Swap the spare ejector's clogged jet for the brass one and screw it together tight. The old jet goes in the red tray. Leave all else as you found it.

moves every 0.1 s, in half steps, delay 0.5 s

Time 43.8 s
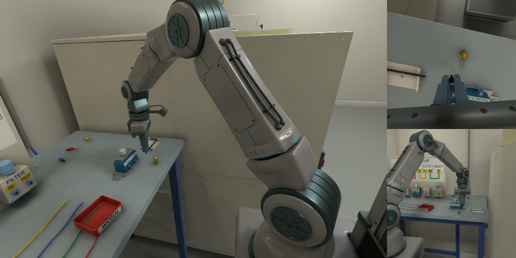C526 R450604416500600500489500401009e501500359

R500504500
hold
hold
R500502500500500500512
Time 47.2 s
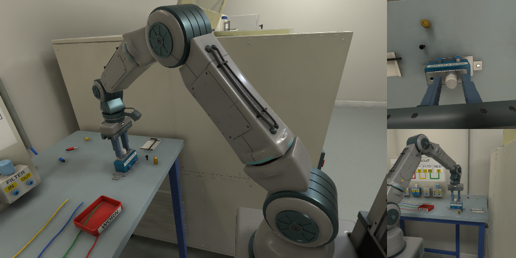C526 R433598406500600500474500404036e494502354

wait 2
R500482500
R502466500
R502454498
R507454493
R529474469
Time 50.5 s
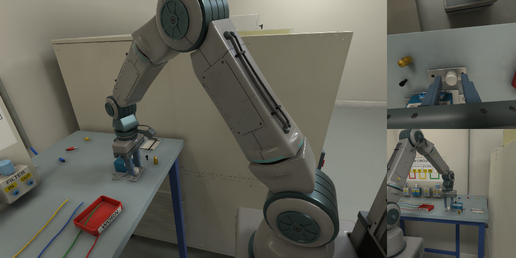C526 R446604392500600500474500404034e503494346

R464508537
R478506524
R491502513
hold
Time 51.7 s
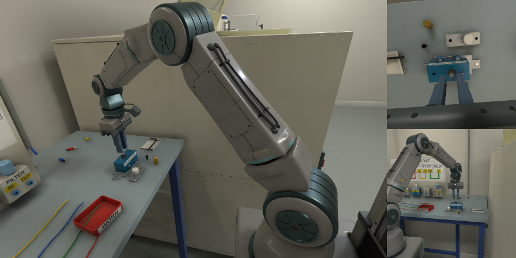C526 R433595406499600500474500403018e495502354

R500502500500500500482
hold
hold
hold
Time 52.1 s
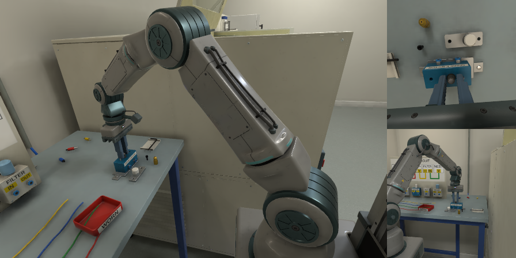C526 R433600406500600500474500403018e494503354

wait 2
R500484500
R500466498
R501446494
R500440484
R497458449
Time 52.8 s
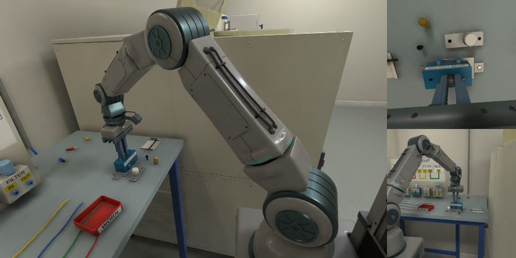C526 R433601406500600500474500403012e493503355

R493482413
R491496393
R491500391
R493502393
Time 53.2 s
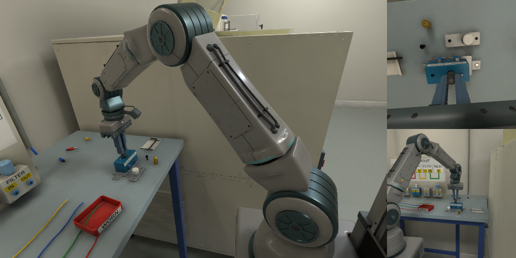C526 R433592405499600500474500403012e497500352

R493502393
R493502391
R492504395
R493512407
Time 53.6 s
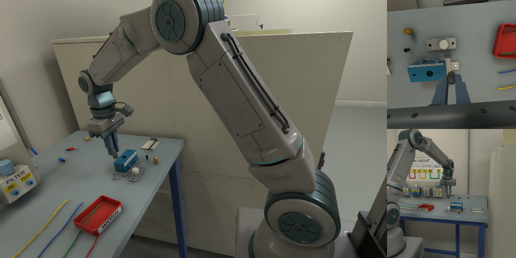C526 R431588387499600500474500403012e500494341

R493522425
R496530457
R499530486
R500518498
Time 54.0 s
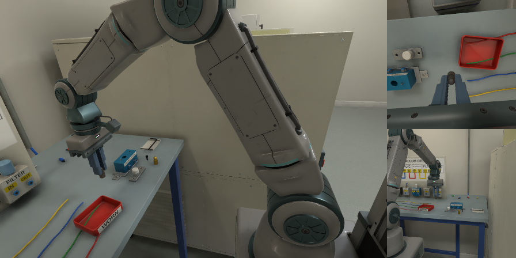C526 R429589363499600500474500403012e503491332

hold
hold
R500500502
R500500502
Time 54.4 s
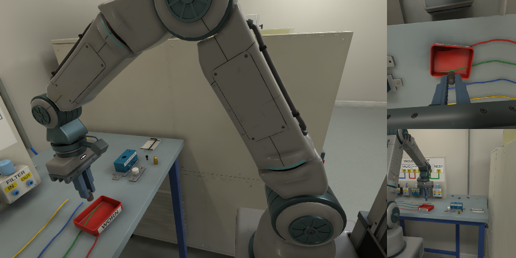C526 R428594350500600500474500403012e502491329

hold
R502510500
R504530498
R504542498
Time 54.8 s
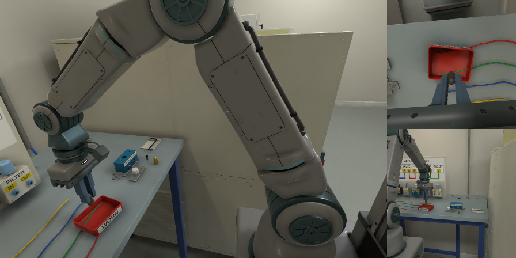C526 R428596350500600500474500403012e502491329

R502544500
R500536500
R500526500
R502516500
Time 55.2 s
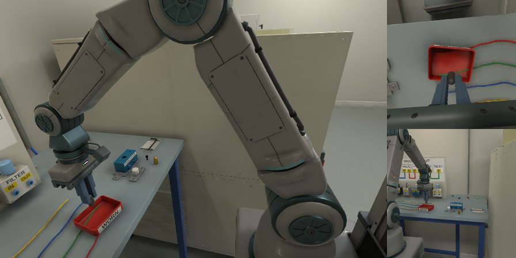C526 R429599350500600500474500403012e501492330

hold
R500500500
hold
hold
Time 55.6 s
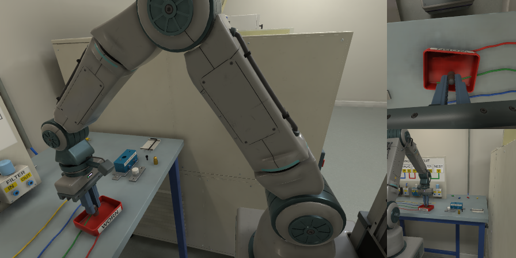C526 R429606350500600500474500403012e497494330

R500500500500500500510
hold
hold
hold
R500488500
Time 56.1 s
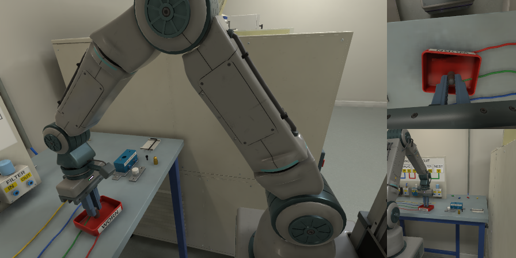C526 R429607350500600500474500403012e496494330

R500470500
R503446506
R509428515
R520436538500500500510
R536468566
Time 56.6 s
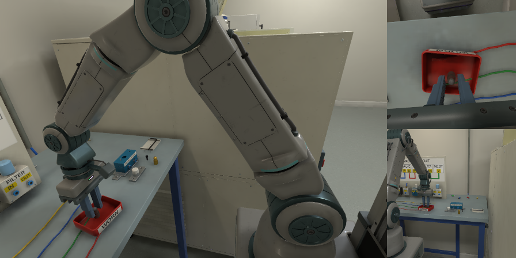C526 R429607350500600500474500403022e497494330

R546494587
R547502593
R547502591
R547502591
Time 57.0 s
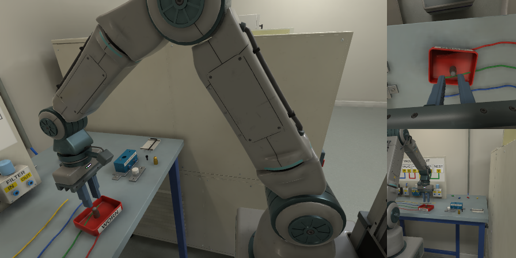C526 R430595352499600500474500403022e504490330

R549500591
R549500591
R547500591
R547502591
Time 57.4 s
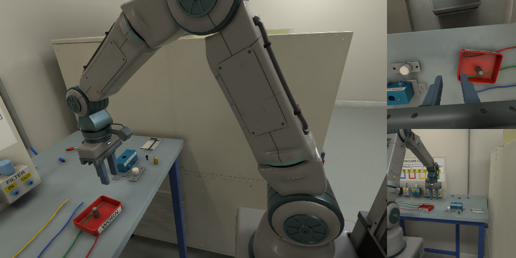C526 R440593370500600500474500403032e508489336

R546504585
R539510574
R525518553
R512526523
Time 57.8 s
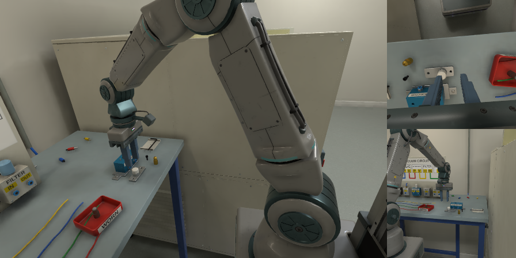C526 R450593390499600500474500403032e510490343

R504522504
hold
hold
hold
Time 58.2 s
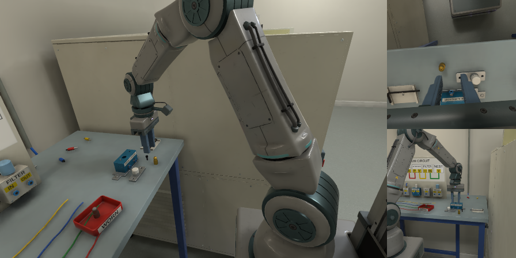C526 R459595408500600500474500403032e510492351

R498514502500500498496
R496530504e479512506
R496538504500500500500
R500538502
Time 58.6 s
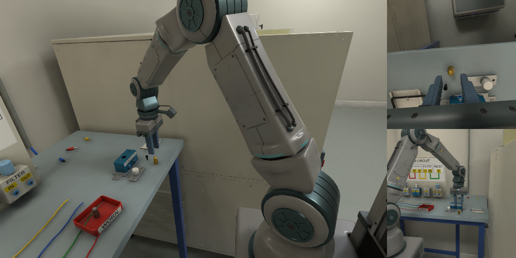C526 R460598409500600500474500403032e509493352

R502530500
R500522500
R498510500
hold
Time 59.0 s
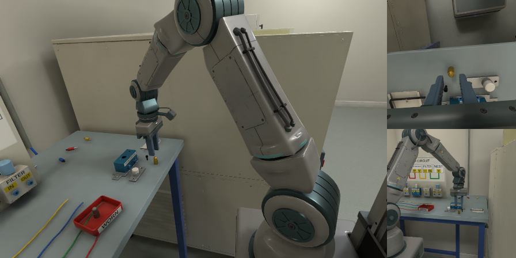C526 R460602410501600500474500403028e506495353

hold
R500500500500500500472
hold
hold
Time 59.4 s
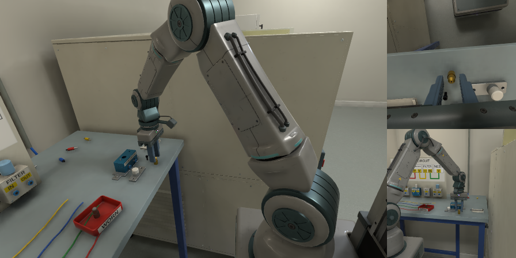C526 R460608410500600500474500403028e504496355

hold
hold
hold
R500480500
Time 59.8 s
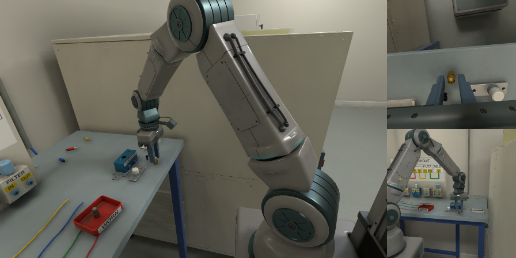C526 R460608410500600500474500403012e504496355

R500458500
R496432500
R486418499
R458428494
R431448489
R411470487
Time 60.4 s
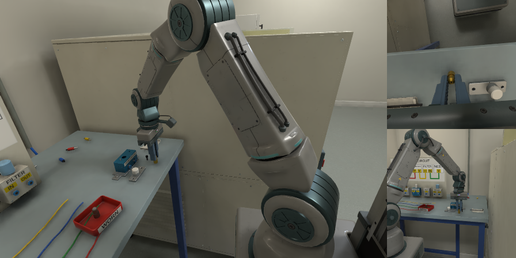C526 R460604410500600500474500403012e506495353

R407488489
R419504490
R439518492
R468524495
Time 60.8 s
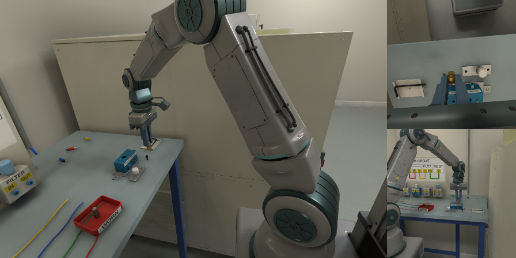C526 R451589409500600500474500403012e506494350

R490524499
R500516500
hold
hold
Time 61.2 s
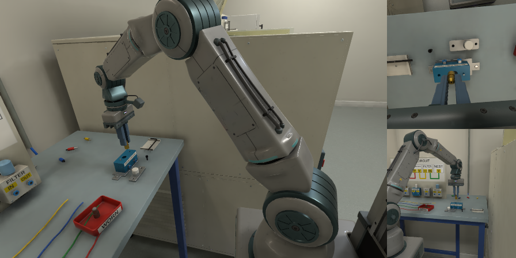C526 R434589406501600500474500403012e496500352

hold
R502508500
R502516500
R500518500
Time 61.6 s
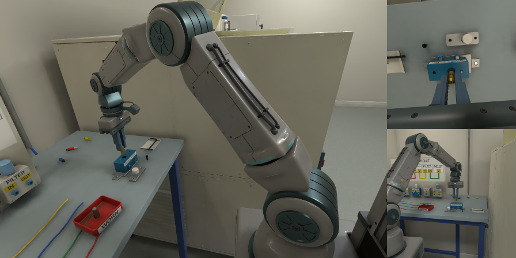C526 R433593406500600500474500403012e495501352

R500516500
R500512498
R500510500
R500506500
hold
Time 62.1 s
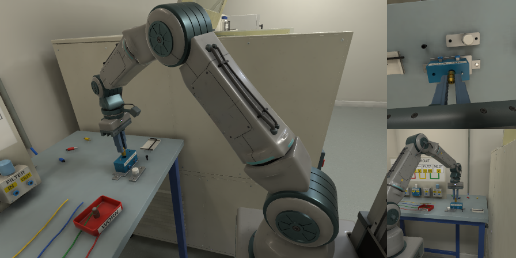C526 R433595406500600500474500403012e494502353

hold
hold
R500504500
hold
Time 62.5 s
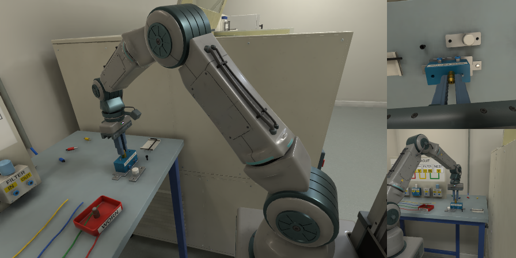C526 R433597406500600500474500403012e494502353

R502504500
R502504498
hold
R500504498
hold
R498504498
R498504500
hold
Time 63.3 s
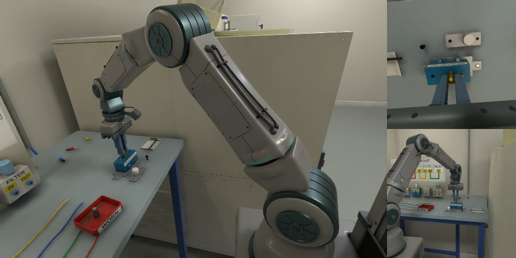C526 R433597406500600500474500403012e494502353

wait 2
R500504502
hold
R502504502
R502502500
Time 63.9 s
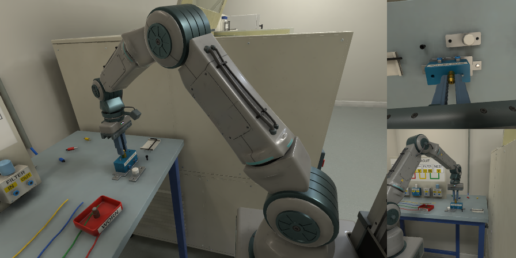C526 R433597406500600500474500403012e494502353

hold
hold
R502504498
hold
R500506500
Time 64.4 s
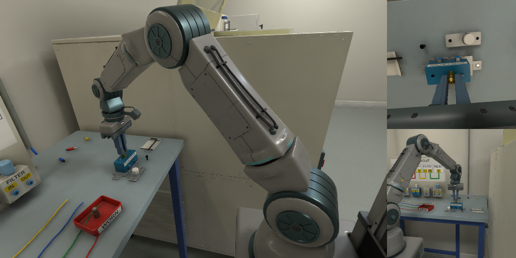C526 R433597406500600500474500403012e494502353

hold
hold
hold
R500504500
R502504498
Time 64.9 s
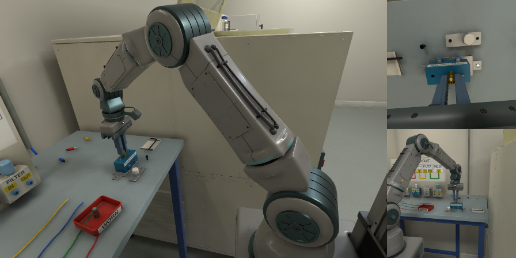C526 R433597406500600500474500403012e494502353

hold
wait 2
R500504496
hold
R498504498
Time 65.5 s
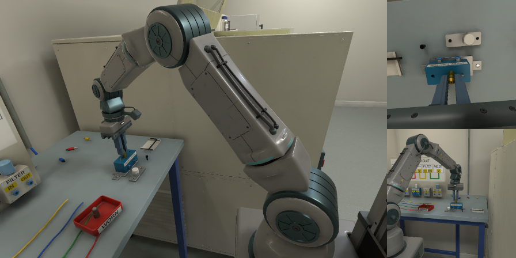C526 R433597406500600500474500403012e494502353

hold
R498504500
hold
R500504502
hold
R502504502
hold
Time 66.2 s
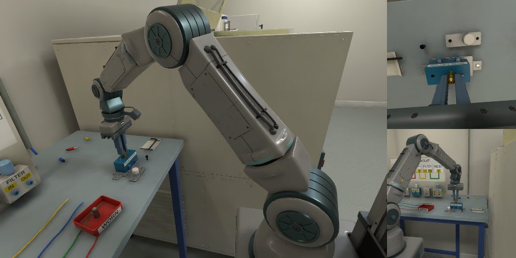C526 R433597406500600500474500403012e494502353

R504504500
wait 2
R504504498
R502504498
R500506498
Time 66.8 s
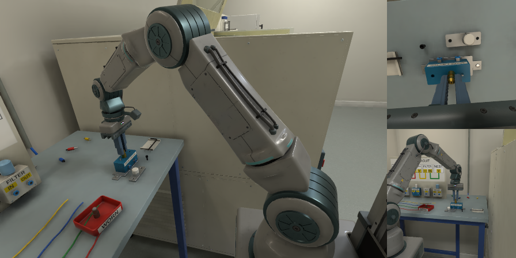C526 R433597406500600500474500403012e494502353

R500506500
hold
hold
hold
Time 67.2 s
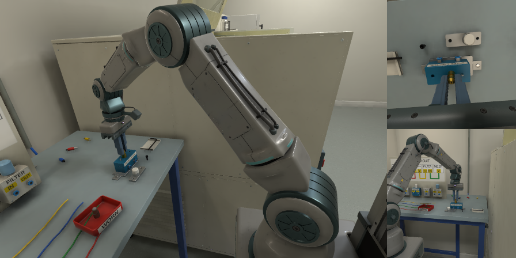C526 R433597406499600500474500403012e494502353

R500504500
R502504500
R504504498
hold
R502504496
R500504496
R498504496
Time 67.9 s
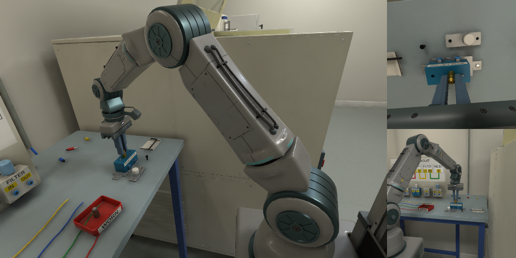C526 R433597406500600500474500403012e494502353

R496504498
hold
R496504500
R500502502
hold
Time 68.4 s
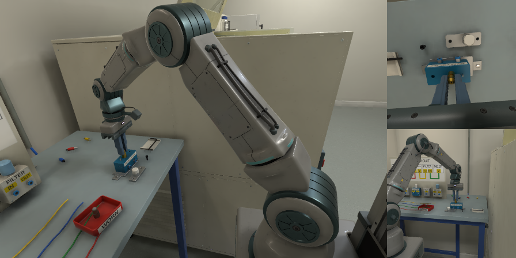C526 R433597406500600501474500403012e494502353

R502500504
hold
R504500502
R504500500
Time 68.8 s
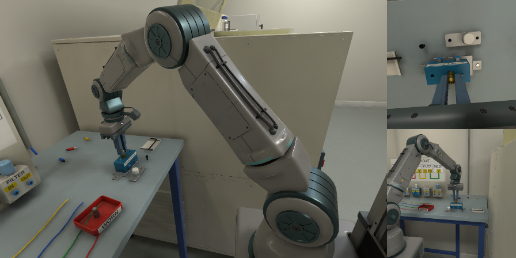C526 R432597406500600500474500403012e494503353

R506500499
hold
R504500498
R500500498
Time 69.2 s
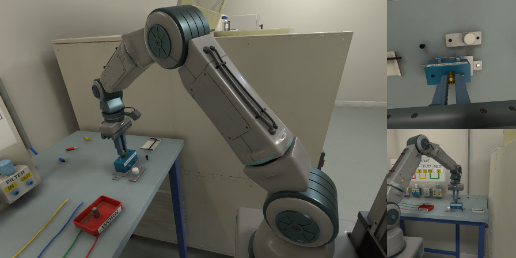C526 R433597406500600500474500403012e494503353

R500502500
R498502500
hold
hold
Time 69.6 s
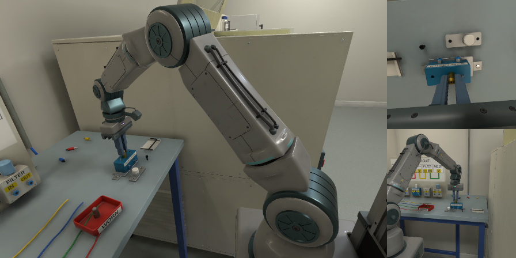C526 R433597406500600500474500403012e494502353

hold
R500506500
R500512500
R500514500
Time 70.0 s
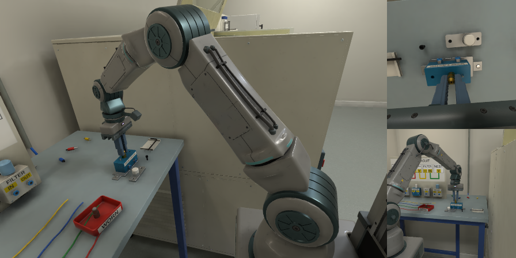C526 R433598406500600500474500403012e494503353

R500510500
R502506500
hold
hold
R500500500500500500510
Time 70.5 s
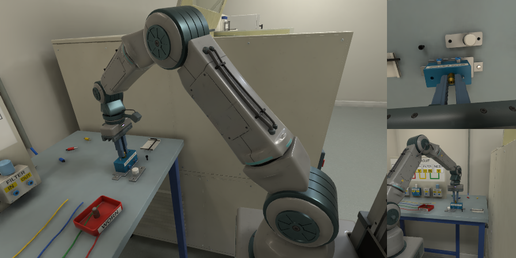C526 R433600406500600500474500403012e493503354

R500500500500500500505
R500496498
R500484498
R502470496
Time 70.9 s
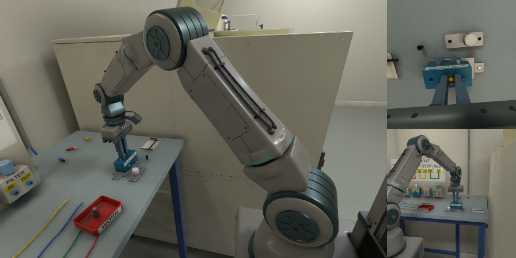C526 R433601406500600500474500403012e493503354

R514462485
R527466471500500500519
R545480452
R554498443
